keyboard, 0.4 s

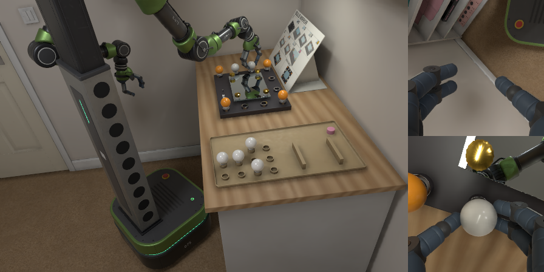R 166 721 1528, -1 100 -1, -88 -1 -48, 35, tips 0 -24 144, 12 28 146, -12 27 146. L -452 752 1447, 30 92 25, -70 39 -60, 46, tips 0 32 145, 12 -31 147, -12 -30 147. Base. Camera 1594, -7 61 79, 99 12 0

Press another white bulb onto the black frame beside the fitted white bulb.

R> z15 thumb 0 -34 11 index 0 31 7 middle 0 30 7
